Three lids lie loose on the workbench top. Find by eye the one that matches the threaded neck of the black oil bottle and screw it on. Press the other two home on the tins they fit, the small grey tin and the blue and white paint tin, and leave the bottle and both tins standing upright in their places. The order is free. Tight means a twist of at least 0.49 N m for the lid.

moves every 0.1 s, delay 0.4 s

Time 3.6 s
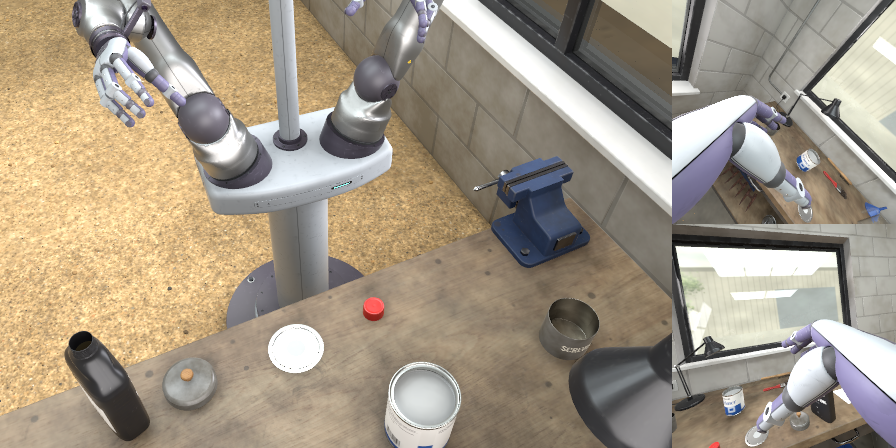C548 R429656454572547450479446419106t516488636i528615637m505616638r482616634 L521642495475535410403490523106t517512636i528385637m506384638r482384634

hold
Rm500498500
Rm500480500r501490502
Rm500458495r504459498
Rm500437476r506431479
Rm500443461r505433459
Rr503461465
Rr501484475
Rm500497495r500495488
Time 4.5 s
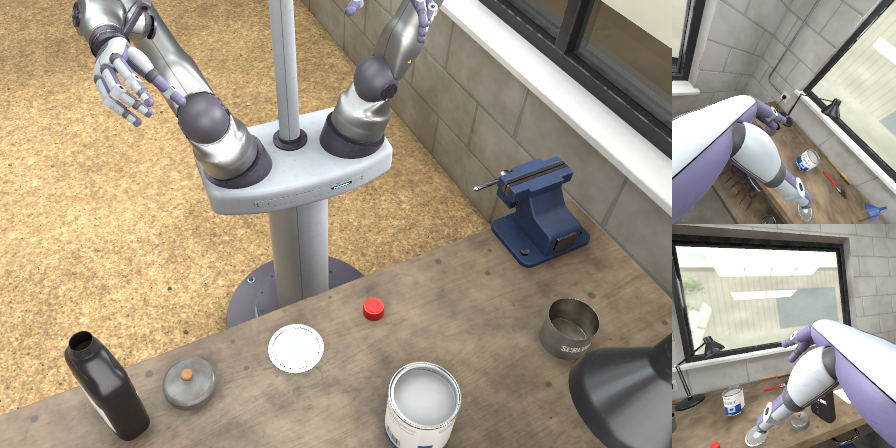C548 R429656454572547450479446419089t516488636i528615637m506571631r486573631 L521642495475535410403490523106t517512636i528385637m505384638r482384634

Rr500497492
R504502499500499504500
R510505496499499511500
R514508494499499516500
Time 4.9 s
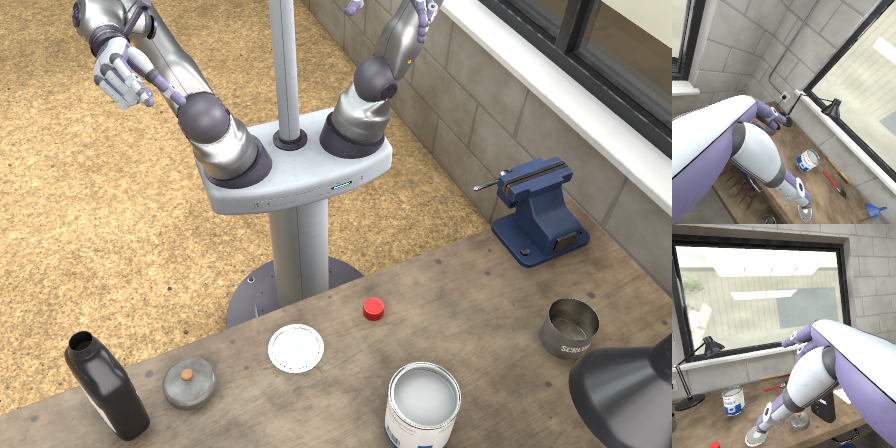C548 R429656454572547450479446419072t517488636i528615637m505537599r489532592 L521642495475535410403490523106t517512636i528385637m505384638r482384634

R516509495499498517500
R518510495499497518500
R518510494499497518500
R518509494499498518500
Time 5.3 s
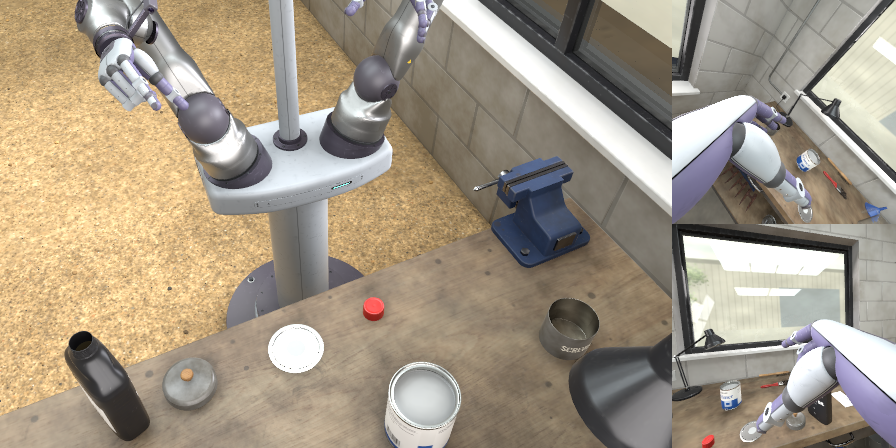C548 R431658453567555450486443419072t517488636i528615637m506537599r489530588 L521642495475535410403490523106t517512636i528385637m506384638r482384634

R518509494499498518500
R518510494499498519500
R518511494499498519500
R518511494498498518500
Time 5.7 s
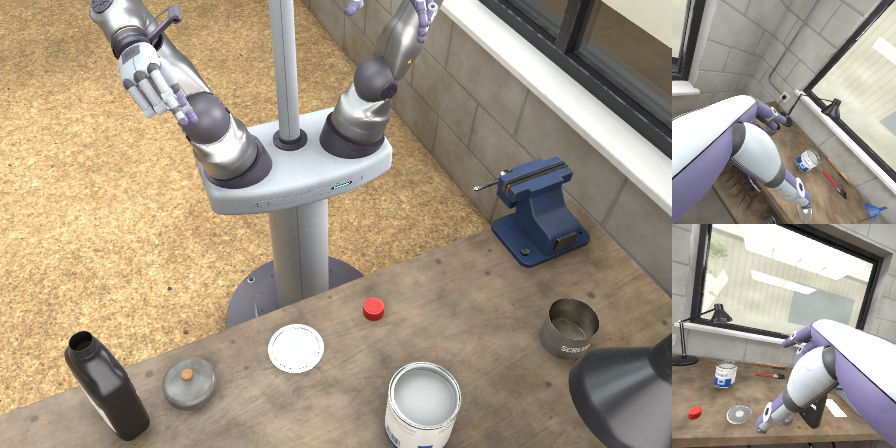C548 R439663450549572451506441420072t517488636i528615637m505537599r489530588 L521642495475535410403490523106t517512636i528385637m506384638r482384634

R519512492498498518500
R520515490499497519500
R520517489500498519500
R520519487499498518500
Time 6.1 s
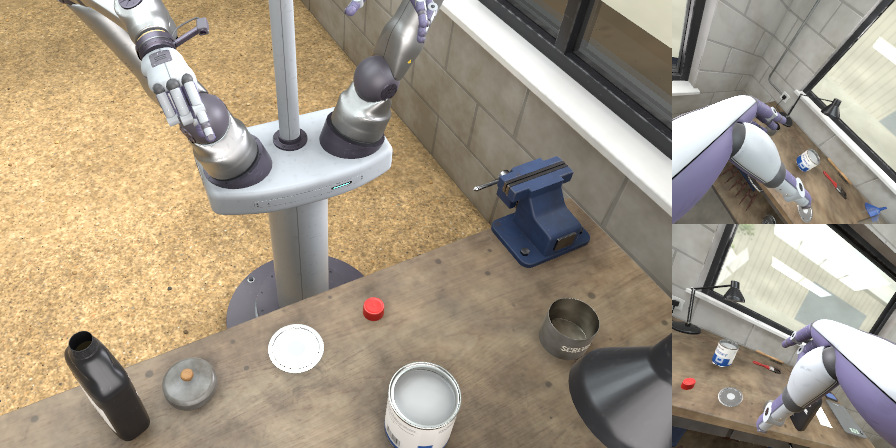C548 R445668448532581451522443421072t517488636i528615637m506537599r489530588 L521642495475535410403490523106t517512636i528385637m506384638r482384634

R521522484499498518500
R520525481499498517500
R521527479499498517500
R521532476499498516500
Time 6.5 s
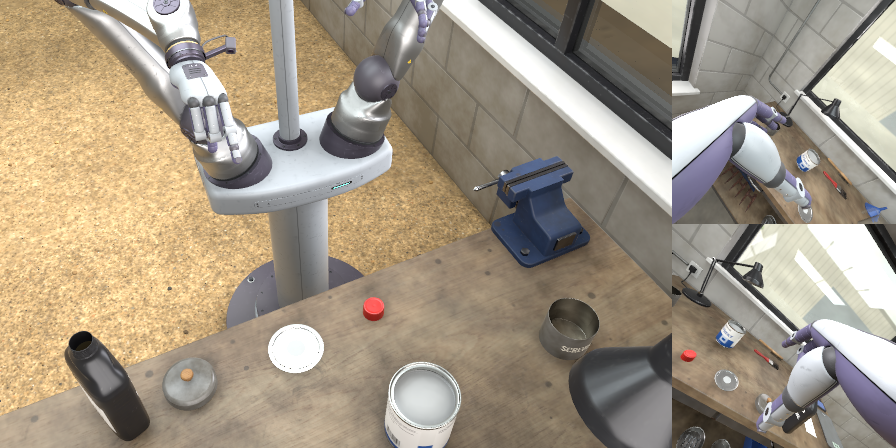C548 R453675442507586450542452423072t517488636i528615637m506537599r489530588 L521642495475535410403490523106t517512636i528385637m506384638r482384634

R523536471499498516500
R521537469499498514500
R520538467499498511500
R518539467499499509500
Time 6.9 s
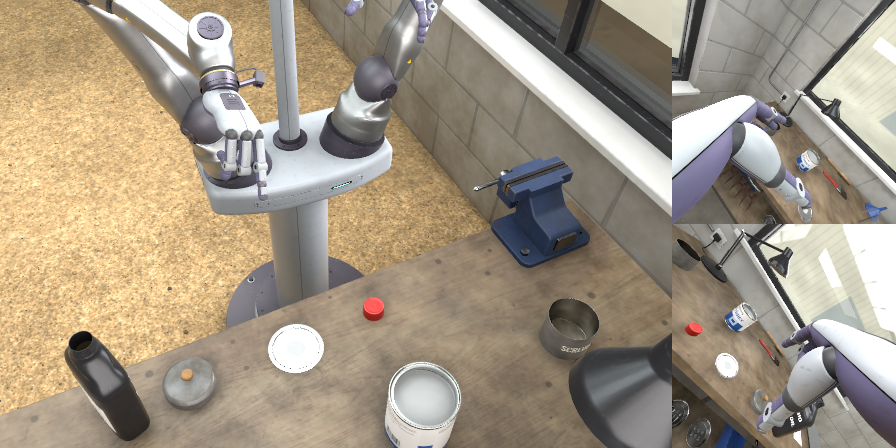C548 R462688433486585449555464425072t517488636i528615637m506537599r489530588 L521642495475535410403490523106t517512636i528385637m506384638r482384634

R518539466499499509500
R517538466499499508500
R517539466499499508500
R517538467499499508500
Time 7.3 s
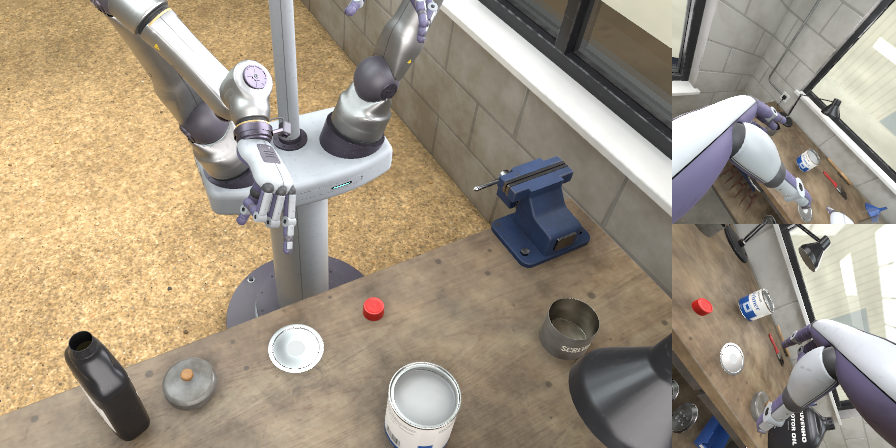C548 R470704419472580447563474427072t517488636i528615637m505537599r489530588 L521642495475535410403490523106t517512636i528385637m505384638r482384634

R517538466499499508500
R514532471499499507500
R511525479500499505500
R507514487
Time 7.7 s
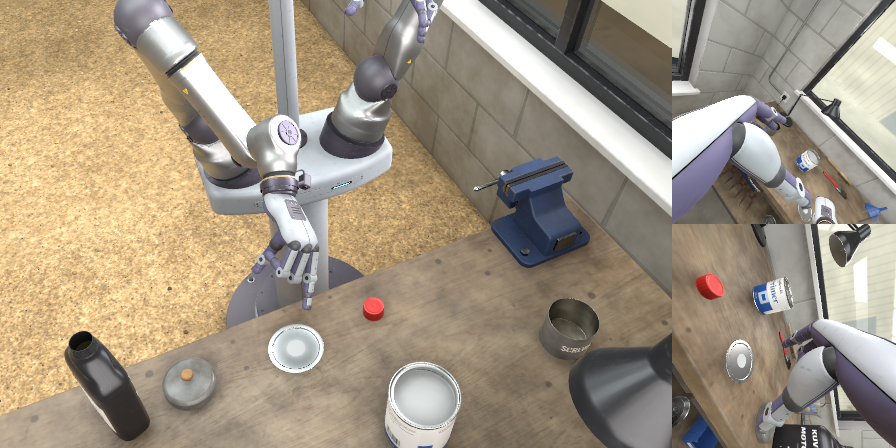C548 R477721404462575446566482427072t517488636i528615637m505537599r489530588 L521642495475535410403490523106t517512636i528385637m505384638r482384634

R502505495499499501500
hold
R500500500500500500500
R500500500
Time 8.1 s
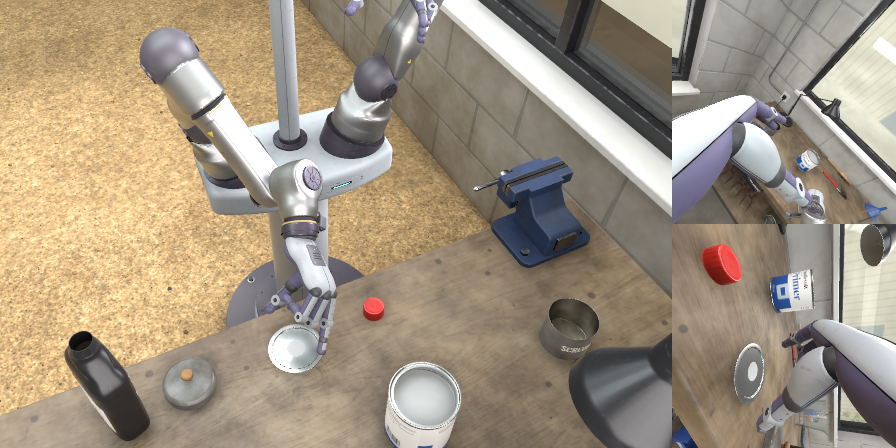C548 R482732394457572446568487428072t517488636i528615637m506537599r489530588 L521642494475535410403490523106t517512636i528385637m506384638r482384634

hold
hold
R500501500
R498508500
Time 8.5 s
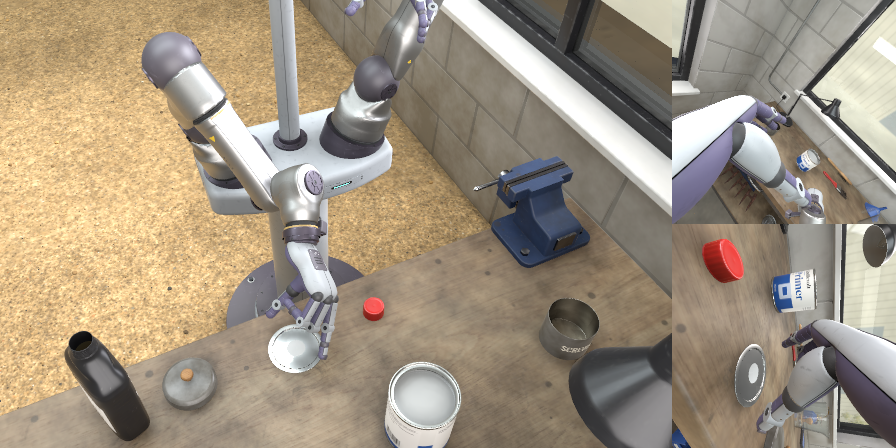C548 R482732394457572445569487429072t517488636i528615637m505537599r489530588 L521642495475535410403490523106t517512636i528385637m506384638r482384634

R497515500
R498517500
R500515500
R500513500
R500512501
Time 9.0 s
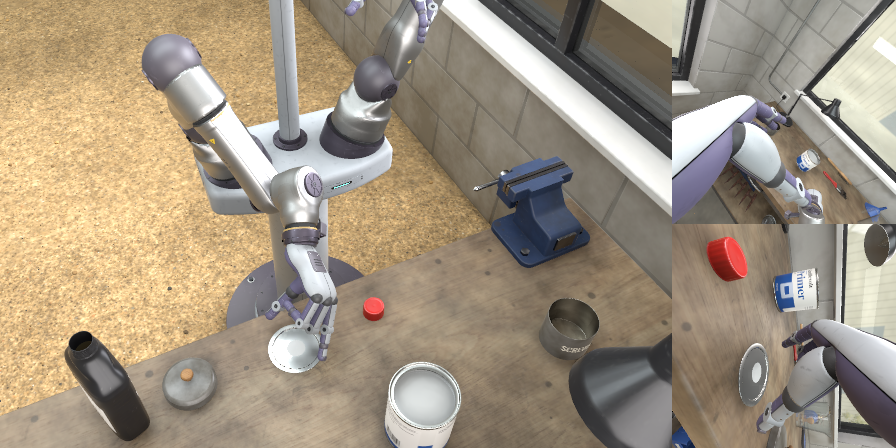C548 R481735394457572445569487428072t517488636i528615637m506537599r489530588 L521642495475535410403490523106t517512636i528385637m505384638r482384634

hold
hold
Rt504500500
Rt505500500
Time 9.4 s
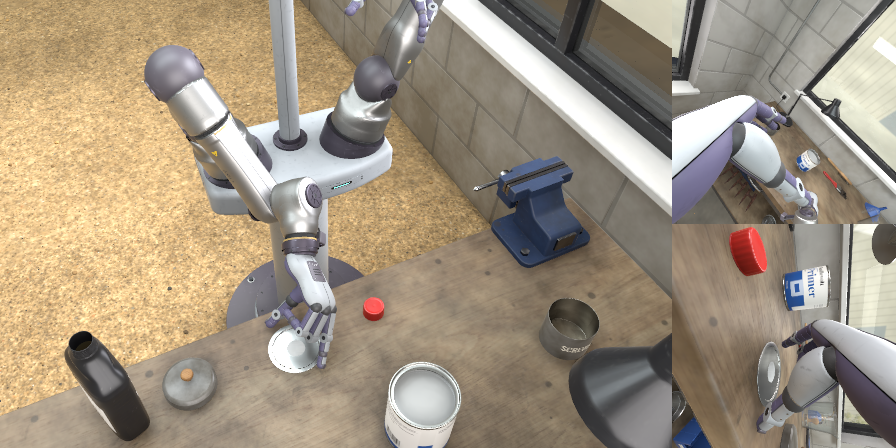C548 R481741394457572445569487428072t514487635i528615637m506537599r489530588 L521642495475535410403490523106t517512636i528385637m505384638r482384634

Rt504503501i500497501
Rt503508502i499492501
Rt503514502i499488501
R500502499t503517502i499489500
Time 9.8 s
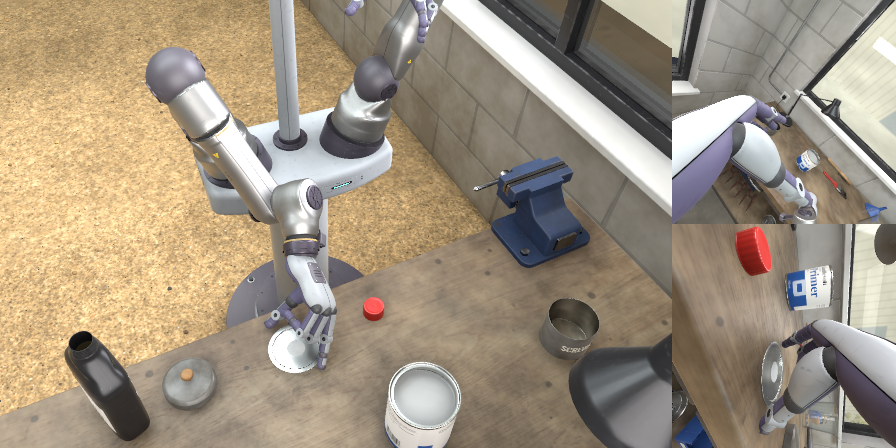C548 R481741394456572446569487428072t513487635i528615637m505537599r489530588 L521642495475535410403490523106t517512636i528385637m506384638r482384634

Rt504514501i499490500
Rt504505502i500498501m500499499
R500502500t504503502i500498501m500498497r500499497
R500501500t505506502i500494501m500498495r500499496
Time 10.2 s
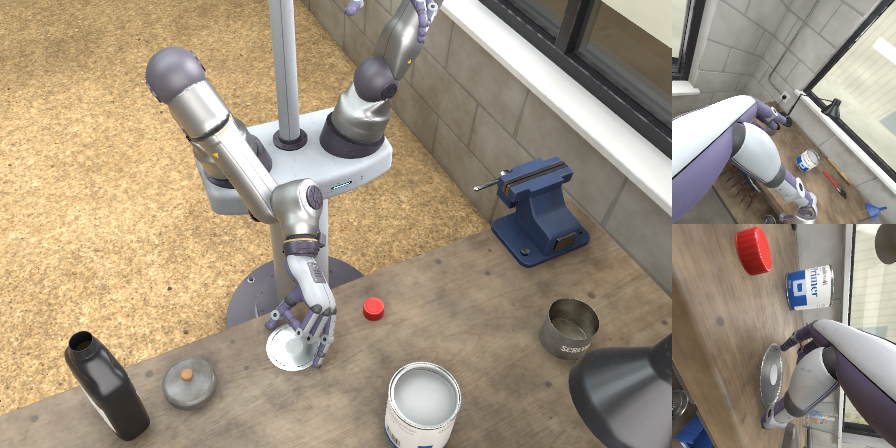C548 R481741394456572446569488428061t512494636i527605639m506537599r489530588 L521642495475535410403490523106t517512636i528385637m506384638r482384634

R499500500t505509500i500491500m500498495r500499495
Rt504510500i499490500m500498495r500499495
R500500500t504511500i499489500m500499496r500499496
Rt504508500i500492500m500499496r500500496
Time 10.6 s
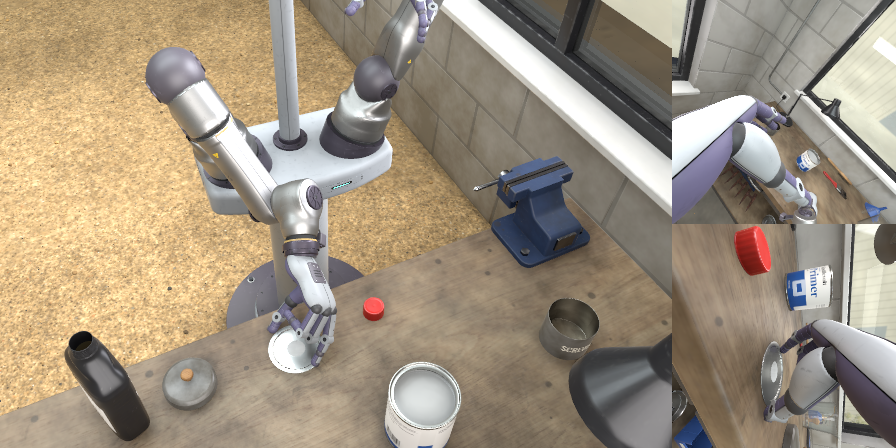C548 R481741394456572445569487428052t512500637i527602639m506535597r489530586 L521642495475535410403490523106t517512636i528385637m505384638r482384634

Rt504509501i500491500m500500497r500500497
Rt504510501i500490500m500500497r500500497
Rt504511501i499489500m500500497
Rt504512500i499488500r500500498
Rt504514500i499486500m500499498r500500498
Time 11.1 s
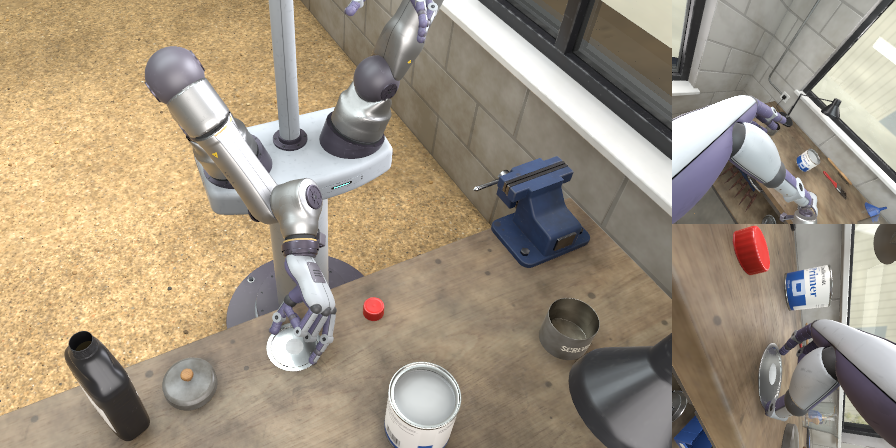C548 R481740394457572445569487428044t513505637i527597639m505533590r489529579 L521642495475535410403490523106t517512636i528385637m506384638r482384634

R500500500t504515500i499485500m500499498r500500497
R500496500
R501490500t504517500i499483499m500500498r500500498
R503481498t504518500i499481499m500500497r500500498
R507474496500498500500t503520500
R517470492500496500500t503521500i498479499m500500498r500500498
R528467487500494500500
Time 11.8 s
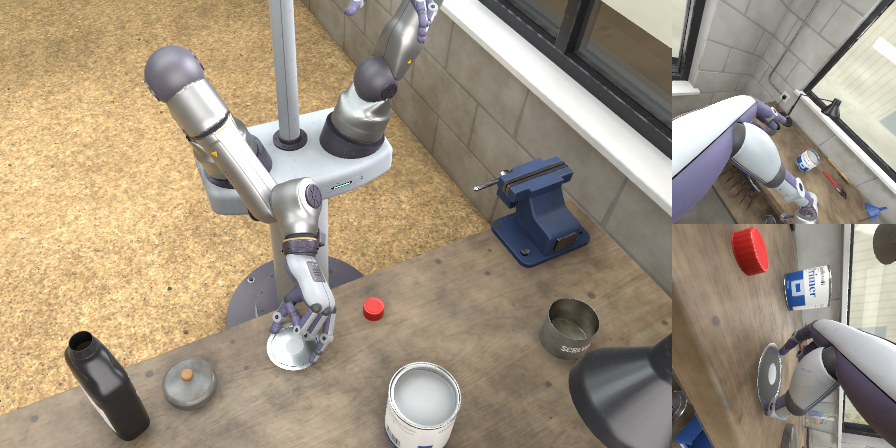C548 R481739394457572445569487428043t514505637i527597639m506532585r489529574 L521642495475535410403490523106t517512636i528385637m506384638r482384634

R534467485500494500500t503523499i498477498m500500498r500499498
R535466484499493500500
R536467482499493500500
R536469481500493499500m500499498
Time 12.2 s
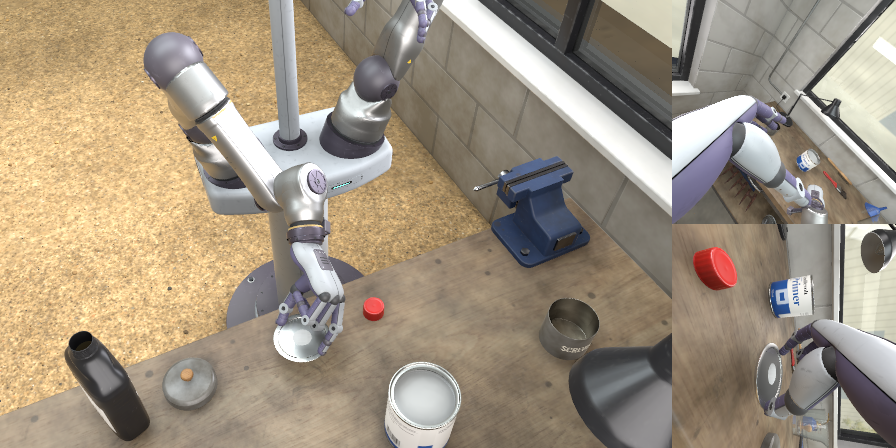C548 R486728392459572444572487431043t514505638i527597639m505533582r489529572 L521642495475535410403490523106t517512636i528385637m506384638r482384634

R537473478500493499500
R538476474499493500500
R537485471499494500500
R536492468499494500500
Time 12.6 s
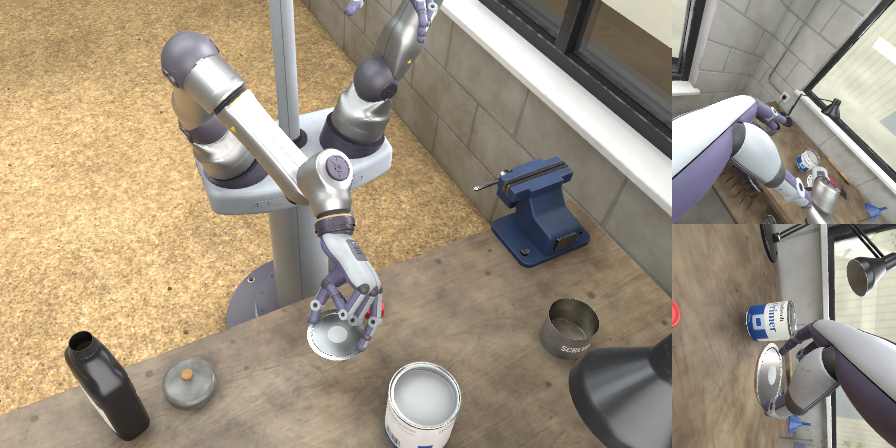C548 R504712383466572440579487440043t514505637i527597639m506532580r489528571 L521642495475535410403490523106t517512636i528385637m505384638r482384634

R534499465499495500500
R530503466499497500500
R525504471499498500500
R519504477499498501500
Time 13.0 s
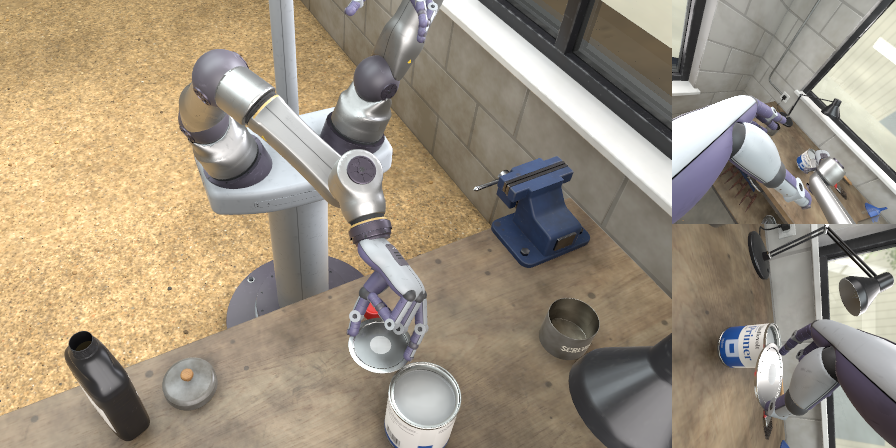C548 R518705372471572437583487446043t514505637i527597639m505532579r489528570 L521642495475535410403490523106t517512636i528385637m506384638r482384634

R510503487
R505502495500499500500
hold
hold
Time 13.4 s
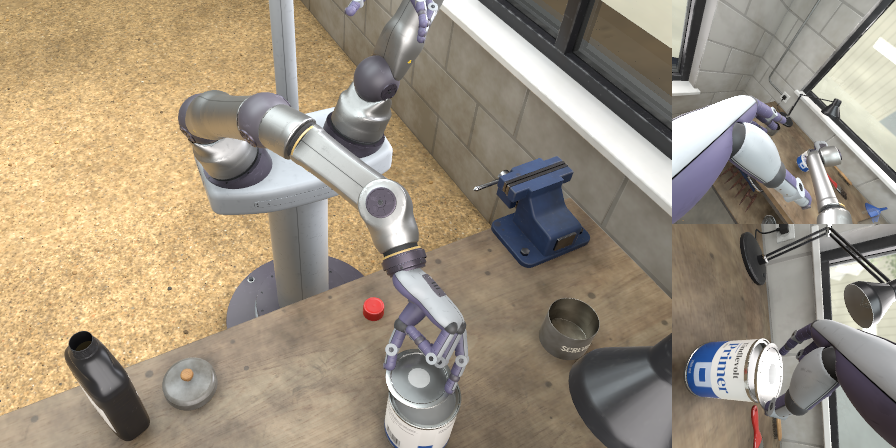C548 R531706358474572436586487451043t514505637i527597639m505532579r489528570 L521642495475535410403490523106t517512636i528385637m505384638r482384634

hold
hold
hold
R499505498501500501500
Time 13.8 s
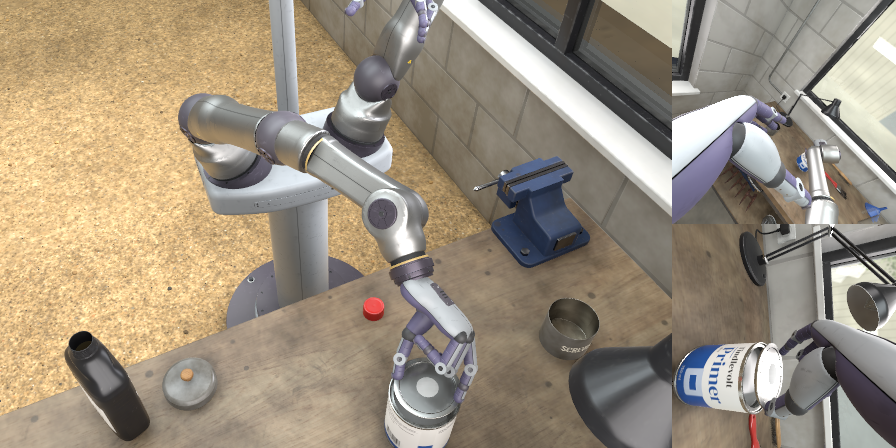C548 R533706357475572435586487451043t514505637i527597639m506532579r489528570 L521642495475535410403490523106t517512636i528385637m505384638r482384634

R498510498502500502500
R499511498
R500507499
R500505500
hold
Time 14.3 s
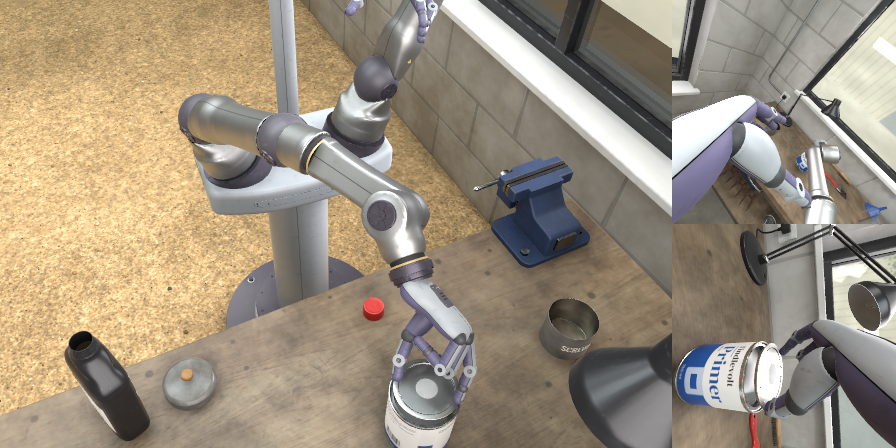C548 R532709357474573436587489451043t514505637i527597639m505532579r489528570 L521642495475535410403490523106t517512636i528385637m506384638r482384634

hold
hold
R500506500t505536496i497464495
R500509500t505541494i497460493
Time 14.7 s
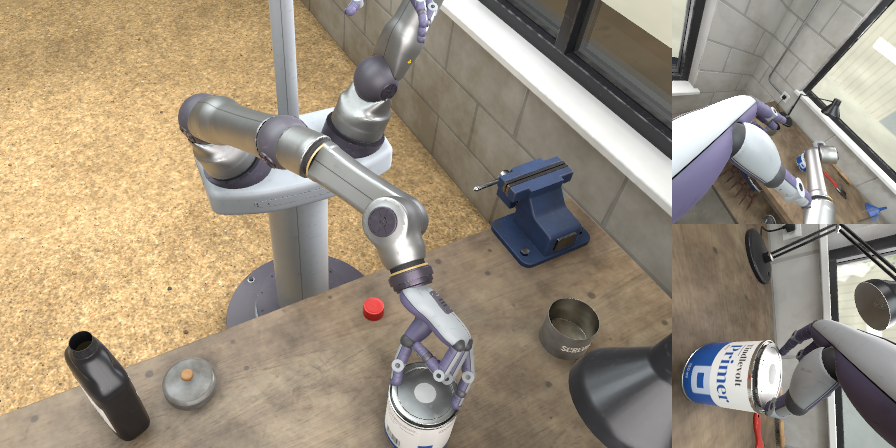C548 R532710357474572436587489451043t513505637i527597639m505532579r489528570 L521642495475535410403490523106t517512636i528385637m506384638r482384634

R500512500t506542494i497459493
R499514499
R499515499
R499516499502500501500t511541494
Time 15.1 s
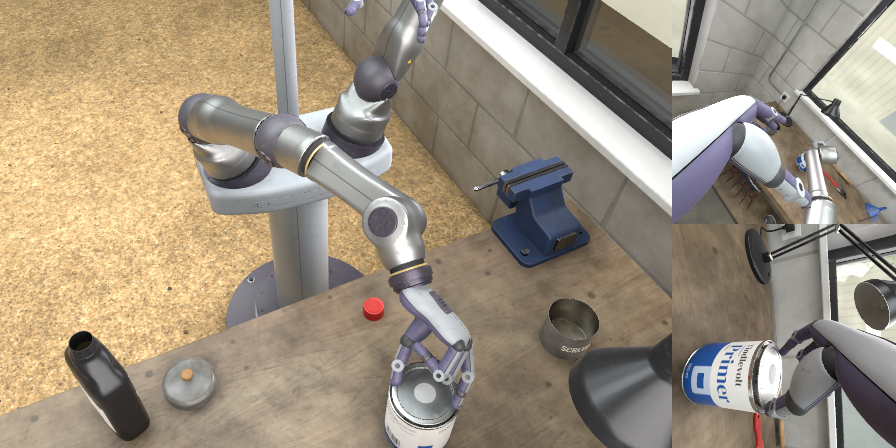C548 R532710357474572436587488451042t512505637i527596639m505532579r489528570 L521642495475535410403490523106t517512636i528385637m506384638r482384634

hold
hold
R500516499
R500514499
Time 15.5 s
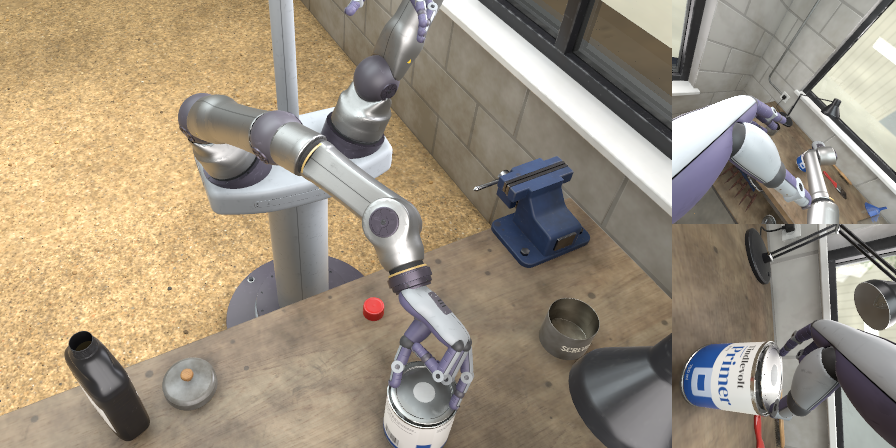C548 R532711357474572435586487451041t507505637i526594639m505532579r489528570 L521642495475535410403490523106t517512636i528385637m505384638r482384634

R500509499
R500506499
R500503500
R500502500t511539497i498468494m500500501r500500501
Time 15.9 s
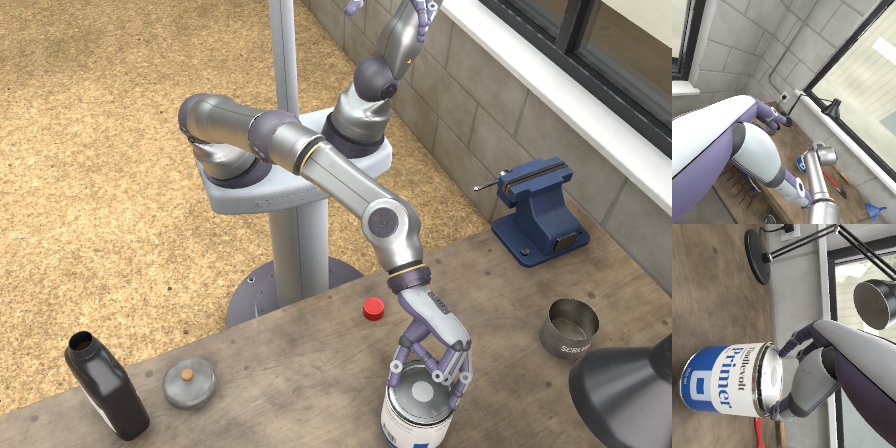C548 R532711357475572436586487451042t505504636i526592639m506532579r489528570 L521642495475535410403490523106t517512636i528385637m506384638r482384634

Rt508519502i499487501m500501509r500500508
Rt507495502i501510501m500502514r500500513
Rt507487499i502518499m500503514r500501513
Rt505485498i502522497m500504510r500503510
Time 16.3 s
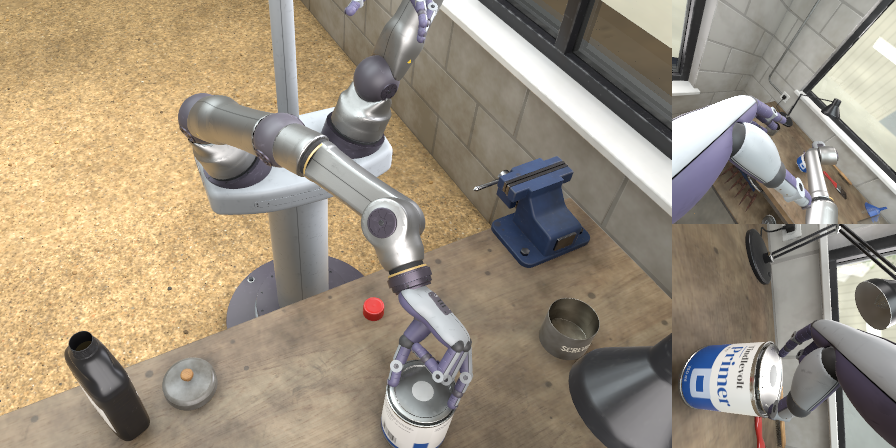C548 R532711357474573437587488451042t508503637i526593639m505532579r489528571 L521642495475535410403490523106t517512636i528385637m506384638r482384634

R500504500t506485497i502518496m500503507
Rt507488497i500504499
Rt506494498i500498500
Rt503499499i500496501
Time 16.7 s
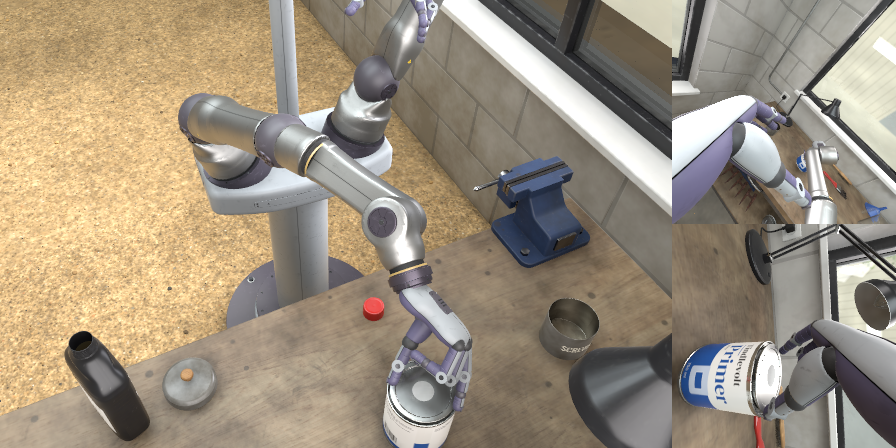C548 R532711357474573437587489452059t512496637i528609639m506535595r489529585 L521642495475535410403490523106t517512636i528385637m506384638r482384634

Rt499504501
Rt497505502
R500496499t499504502
R500489499t499504501
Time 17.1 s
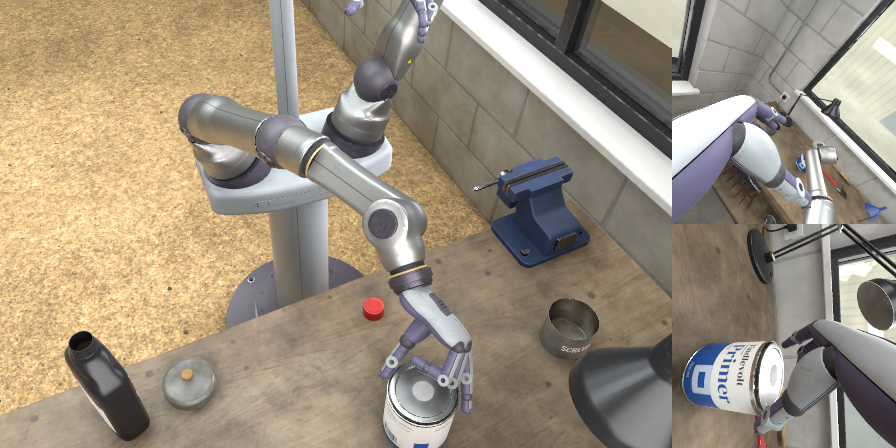C548 R532711357474573437587489451073t520485634i528612638m505536599r489531588 L521642495475535410403490523106t517512636i528385637m505384638r482384634

R499483502t498504501
R498479506
R496480506t499500500
R497484505
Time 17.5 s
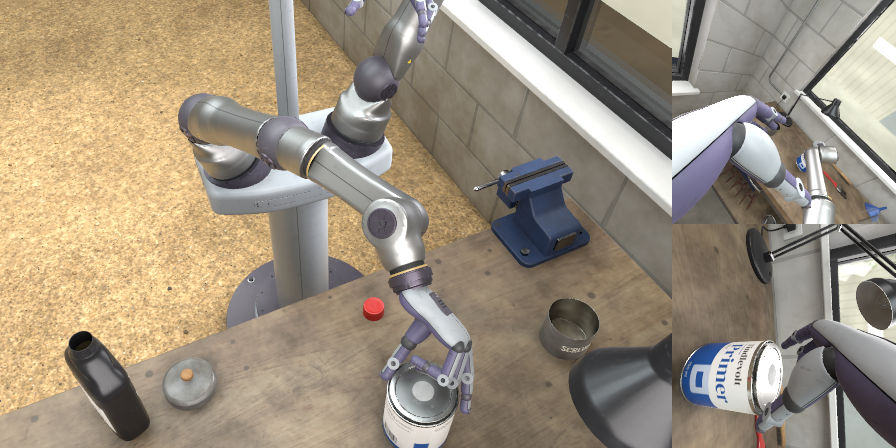C548 R532709356474573437587489451068t518489636i528612638m506536599r489531588 L521642495475535410403490523106t517512636i528385637m505384638r482384634

R497489504
hold
hold
hold
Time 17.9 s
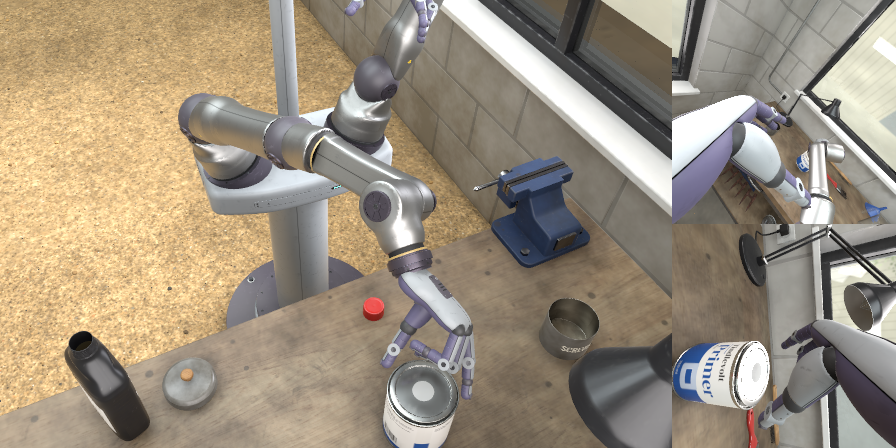C548 R531701359474573437587489451067t516491637i528612638m505536599r489531588 L521642495475535410403490523106t517512636i528385637m506384638r482384634

R500500500
hold
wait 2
Rt500499500i500501500m500507511r500502506
Rt500498500i500502500m500524527r499513525
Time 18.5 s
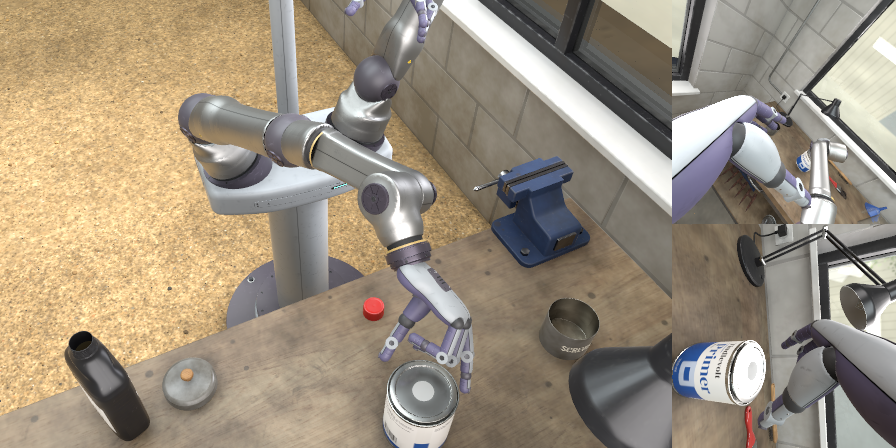C548 R530700359474573437587489451067t516491637i528612638m506536599r489531588 L521642495475535410403490523106t517512636i528385637m506384638r482384634

Rt500498499i500503499m500554536r497542543
Rt500498499m500562526r494574538
Rr495561520
Rm500528501
Rm500515500r498518497
hold
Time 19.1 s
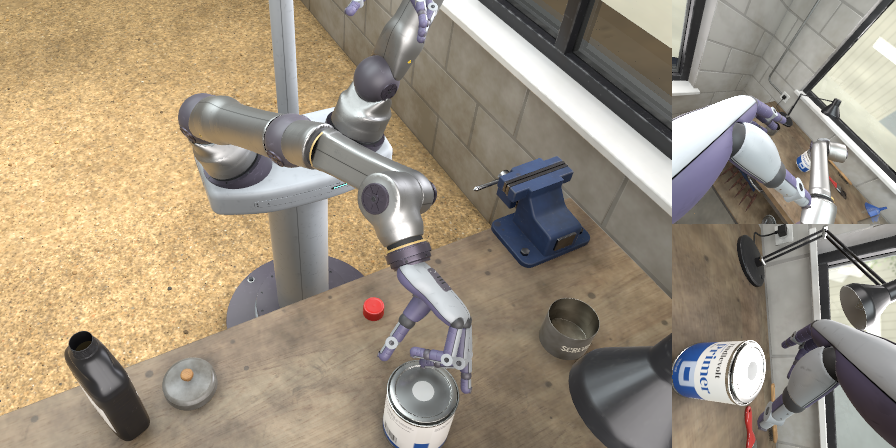C548 R530700359474573437587489451089t516489636i528614637m505575633r487558625 L521642495475535410403490523106t517512636i528385637m505384638r482384634

Rm500503500
hold
Rr500501500 Lm500501500
Lm500514501r501508501
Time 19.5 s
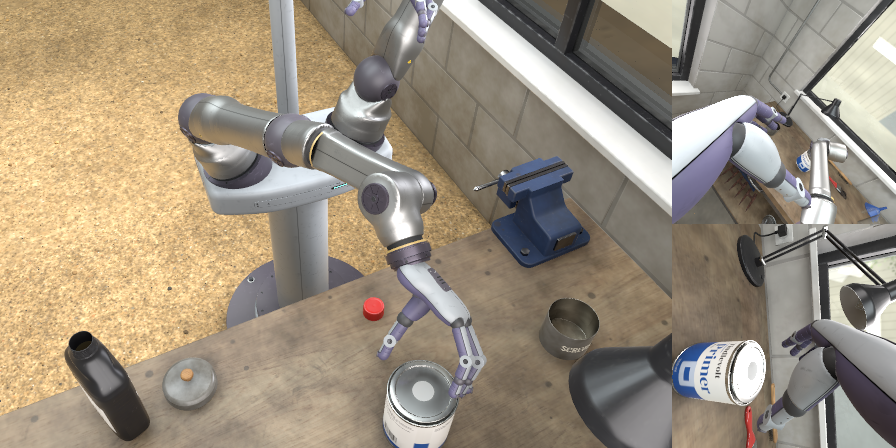C548 R530700359474573437587489451106t516488635i528615637m505613638r483608635 L521642495475535410403490523106t517512636i528385637m506384638r482384634

Lm500547492r503536500
Lm500561479r506565483
Li500501500m500557464r505567465
Lm500532472r503546458
Lm500513485r501518477
